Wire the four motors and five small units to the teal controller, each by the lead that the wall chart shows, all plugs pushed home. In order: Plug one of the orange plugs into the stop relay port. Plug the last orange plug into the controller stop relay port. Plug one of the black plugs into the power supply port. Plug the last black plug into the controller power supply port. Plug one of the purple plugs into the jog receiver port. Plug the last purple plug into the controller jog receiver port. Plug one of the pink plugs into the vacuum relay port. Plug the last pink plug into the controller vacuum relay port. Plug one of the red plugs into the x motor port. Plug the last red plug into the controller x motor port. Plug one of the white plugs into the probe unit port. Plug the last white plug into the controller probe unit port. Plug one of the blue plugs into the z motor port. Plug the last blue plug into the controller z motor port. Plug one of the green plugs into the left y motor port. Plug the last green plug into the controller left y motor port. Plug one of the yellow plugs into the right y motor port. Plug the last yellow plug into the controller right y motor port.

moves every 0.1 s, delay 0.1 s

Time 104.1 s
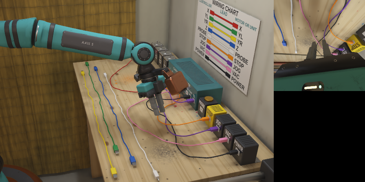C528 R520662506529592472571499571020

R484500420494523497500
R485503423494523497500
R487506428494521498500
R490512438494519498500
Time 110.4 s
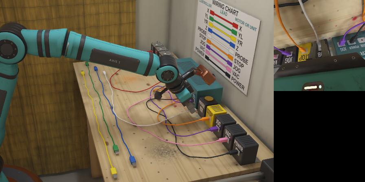C528 R556674534550586514474500596012

R508499503
R506499503
R505498502
hold
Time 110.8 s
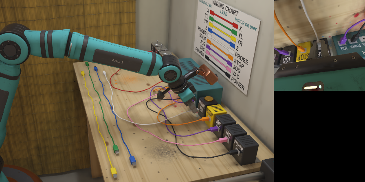C528 R559674535550586514473500596012

hold
hold
R504499501
R508499502
R510499502
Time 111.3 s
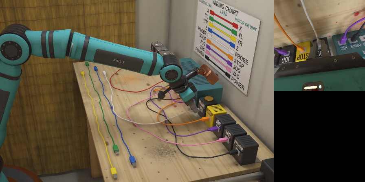C528 R559674535549586514473500596012

R509499502
R508499502
hold
R501499500500500498500
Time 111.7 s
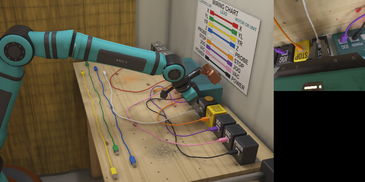C528 R561674535549586514473500596012

R499499499
R498499499
hold
hold
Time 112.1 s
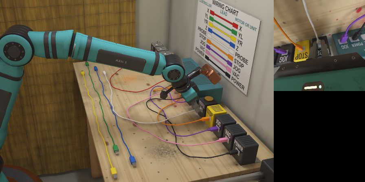C528 R561674535550586514473500596012

R499499500500500500510
R499499500500500500507
hold
hold
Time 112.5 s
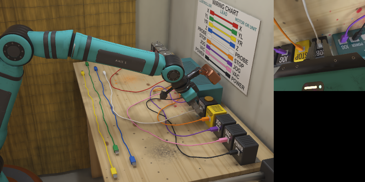C528 R561675535550585514473500596020

R497496500
R492488499500499500500
R483477500500497501500
R471470508499492502500
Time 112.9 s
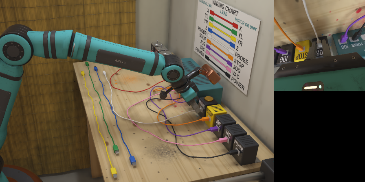C528 R560674535550585514473500596019

R460469520499486504500
R450477536498480505500
R444484548497477505500
R441492557497475505500
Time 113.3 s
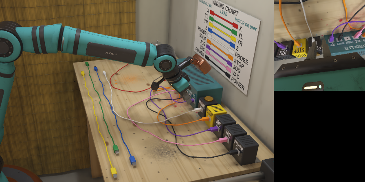C528 R549665540545587519460500592019

R440495562497474506500
R440497563497474506500
R441498563496474506500
R440498563496474505500
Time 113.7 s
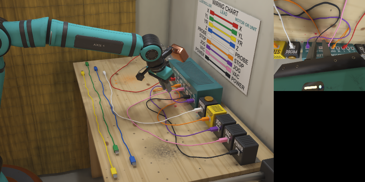C528 R530663560533591527435501576019

R441498563495474505500
R440498563495474505500
R440499563495474504500
R440499563495474504500
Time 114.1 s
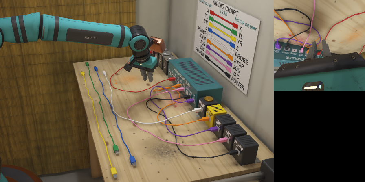C528 R510662581520594529416501554019

R440498563495474503500
R440498563494474503500
R441498563494474502500
R441498563494474502500
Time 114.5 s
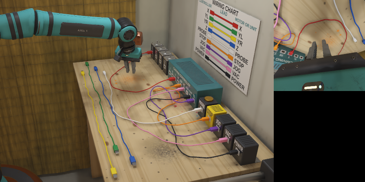C528 R490662602508596527404501526019

R441499562494474502500
R444501559494475501500
R449505554495477501500
R458512545496480500500
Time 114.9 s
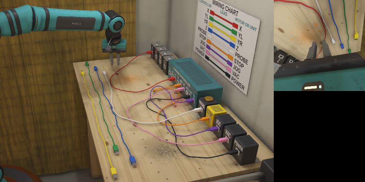C528 R471662623500598520400501496019

R467519537497484500500
R479524524498489500500
R488525514499493500500
R495518506
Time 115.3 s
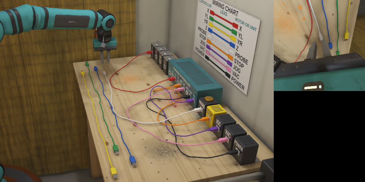C528 R459667637497599515403501476019

hold
hold
hold
hold
hold
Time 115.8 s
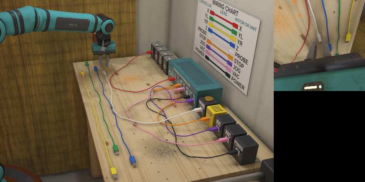C528 R458672638496599515404500473019

hold
R500498498
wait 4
R498511501
R497522502500499500500
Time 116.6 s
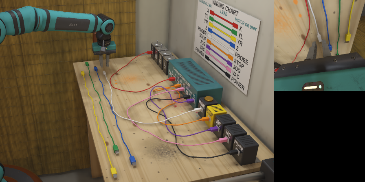C528 R458672638496599515404500473019

R497528503
R498525503
R499516502
R499510501
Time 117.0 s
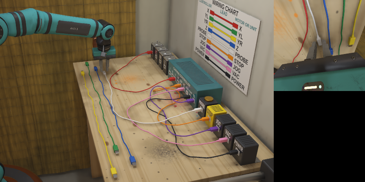C528 R457680639496599514404500473019

R499505499
R499502499500500500481
hold
hold
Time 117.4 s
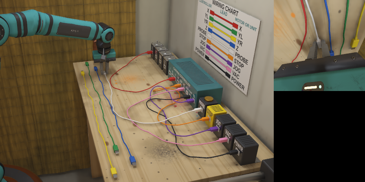C528 R457683640496599514404500473012

hold
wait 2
R500486497500502500500
R503474493500505500500
R511461484500512500500
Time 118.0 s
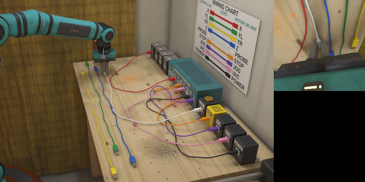C528 R457682640496599514404500473012

R522459475500518500500
R538465463500525500500
R550476454500529500500
R559486448500531499500
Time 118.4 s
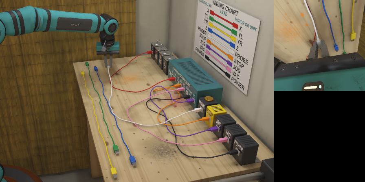C528 R468668629499599515400499500012

R562493445500532499500
R564495445499532499500
R564497444499533499500
R564497444499532499500
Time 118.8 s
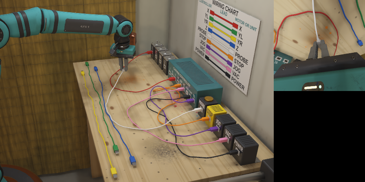C528 R489667611505599514407499537012

R564497444499532499500
R564496444500532499500
R564496444499533499500
R564497445499533499500
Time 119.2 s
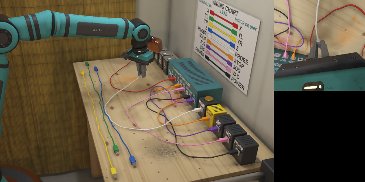C528 R508666595509599512424499565012

R563497446499532499500
R561500450499530499500
R557504454499528499500
R550511465500524500500
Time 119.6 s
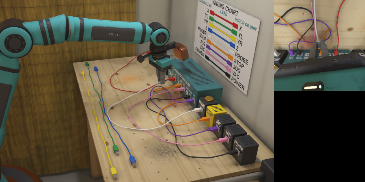C528 R530666577513599507453500588012

R542518475500519500500
R531522487500512499500
R521522495499506499500
R511515499
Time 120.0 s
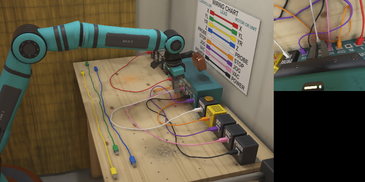C528 R544672569514599504472499596012

hold
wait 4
R499499500
R499499501
hold
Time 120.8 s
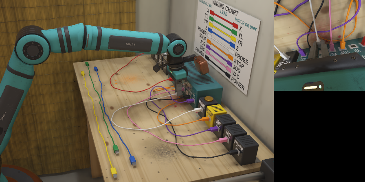C528 R546675569514599504473500596012

hold
hold
hold
R502498500
R505498501
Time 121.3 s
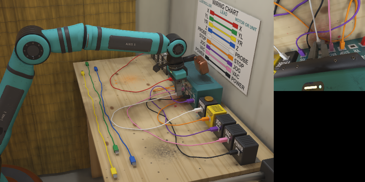C528 R546675569514599504473500596012

R508499502
R509499502
R510498503
R511499503
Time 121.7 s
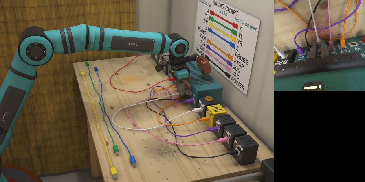C528 R548675570514599504473500596012

R511499503
R510499503
R508499502
R505499501
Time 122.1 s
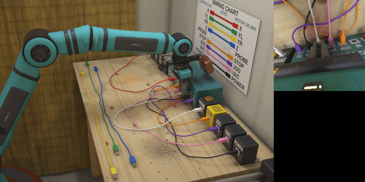C528 R551675571513599503473500596012

R500499500
R498499499
R497499499
hold
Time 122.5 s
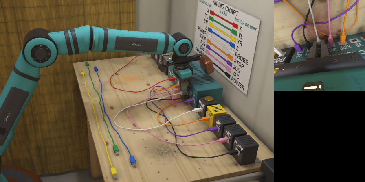C528 R551675571514599504473500596012

hold
R497499499500500500510
R498499499500500500507
hold
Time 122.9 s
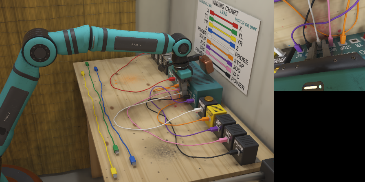C528 R551675571515599504473500596020

hold
R498496500500500501505
R496485500500499500500
R491473501500496500500
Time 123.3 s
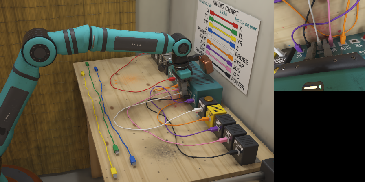C528 R551675571514599504473500596024

R479464509500490500500
R466464519500484500500
R450473533500478500500
R440483543500475500500
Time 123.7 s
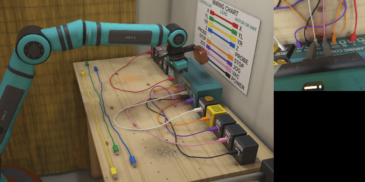C528 R544664575514599505462500592024

R432492549500473500500
R431496551501472500500
R430498551501472501500
R430499551501471501500
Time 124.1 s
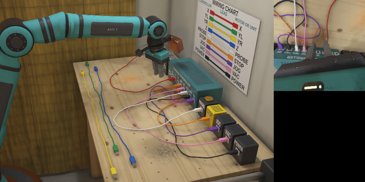C528 R519661593512599510432501573024

R430499552500471501500
R430499552500471500500
R429499552501472501500
R429499551501472501500
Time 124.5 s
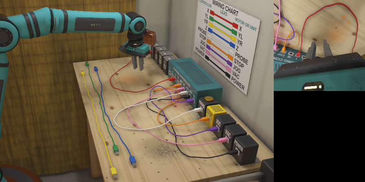C528 R499661608508599512413501550024

R430499551501472501500
R430499552501472501500
R430499552501472501500
R431499551501472501500
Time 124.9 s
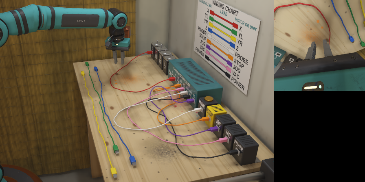C528 R475661626503599514402501519024

R434501548500473501500
R440506545500475501500
R450513539500478501500
R460520531501482501500
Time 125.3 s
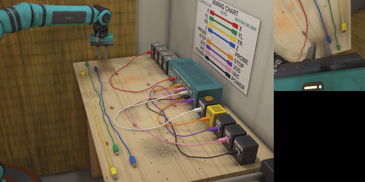C528 R452663644498599514401500485024

R474525521501488501500
R486525512501493501500
R495518506
hold
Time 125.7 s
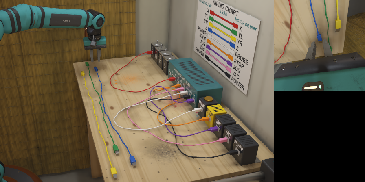C528 R445671650496599514403500474024

hold
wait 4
R499498498
hold
hold
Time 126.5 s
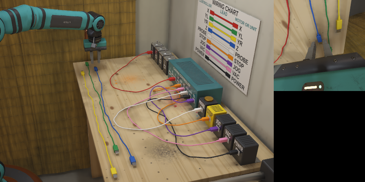C528 R445672650496599514404500474024

R499510501
R499522504
R498528505
R498525504
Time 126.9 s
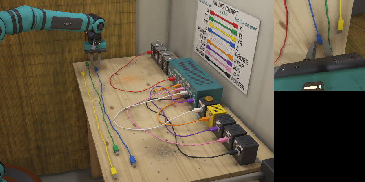C528 R445677651496599514404499474024

R498517501
R499510500
R499505500
R499501499500499500476
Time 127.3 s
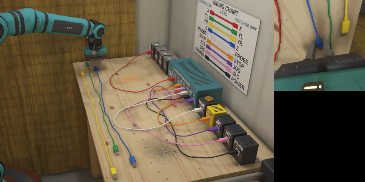C528 R445683652496599514404500474024

hold
hold
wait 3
R500487498500503499500
R503475495500507499500
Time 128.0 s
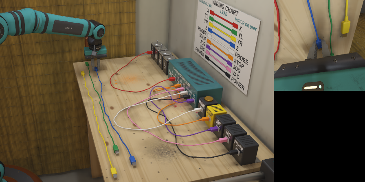C528 R445683652495599514404499473016

R513462492500515499500
R525459490500522500500
R542465489500529500500
R554475488500533500500
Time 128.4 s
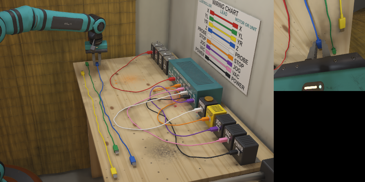C528 R448674650498599515401500487016

R562485488500535500500
R565491488500535499500
R566494488500535499500
R566496489500535499500
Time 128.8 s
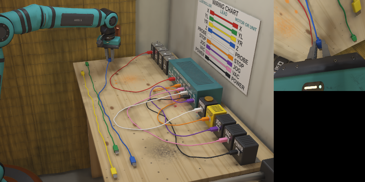C528 R468667646503599514403499526016

R566496489500535499500
R566497489500535499500
R566496489500535499500
R566497489500535499500
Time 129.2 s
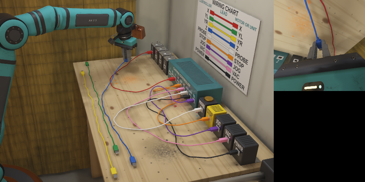C528 R493666642509599511425499567016

R565500490499534499500
R562505492499532499500
R554512494499528499500
R544517497500523499500
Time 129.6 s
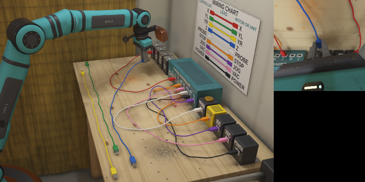C528 R512666640512599507453500588016

R531521500500515499500
R521520501
R511514501
hold
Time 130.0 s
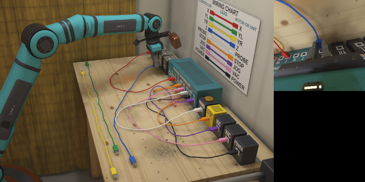C528 R526674639514599504473500596016

hold
hold
R502499500
R505499501
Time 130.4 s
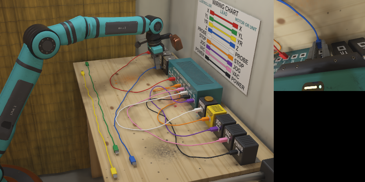C528 R526675639514599504473500596016

R508499502
R509498502
R510498502
R510498502
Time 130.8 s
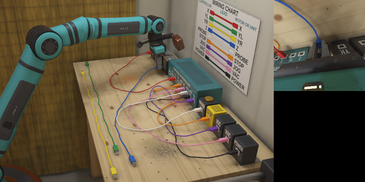C528 R529675641514599504473500596016

R510498502
R509498502
hold
hold
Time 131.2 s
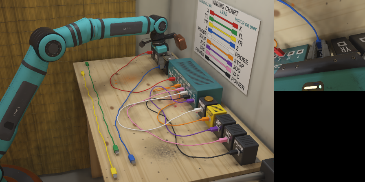C528 R532675641513599503473500596016

R500499499
R498499499
R497499499
hold
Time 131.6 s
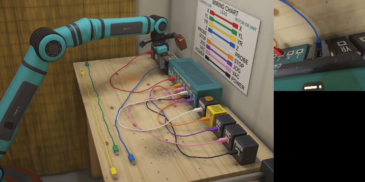C528 R532675641514599504473500596016

hold
R498498498500500500510
R498498498500500500507
hold
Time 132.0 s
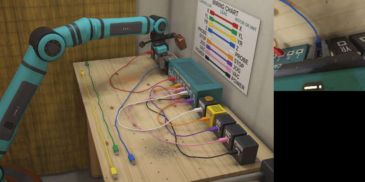C528 R532675641515599504473500596025

hold
R499496499
R497486498500501501500
R494473494500503500500
R490464480500507500500
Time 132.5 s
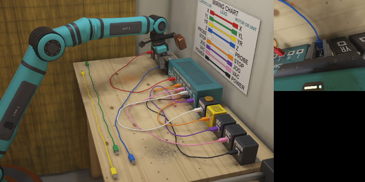C528 R531674641515599504473500596023

R487463463500511500500
R484472443500516500500
R482482429500518500500
R481491420500520500500
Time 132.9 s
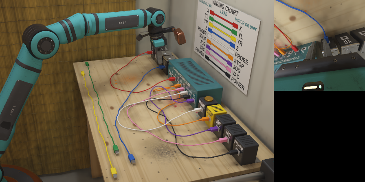C528 R528663631515599502484500599023

R481495417500520500500
R481497415500520500500
R481498415499520500500
R481498415499520500500
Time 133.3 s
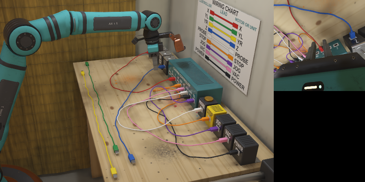C528 R521661601515599499510499599023

R481499415499520500500
R482499415499520500500
R482498415499520500500
R482498415499520500500
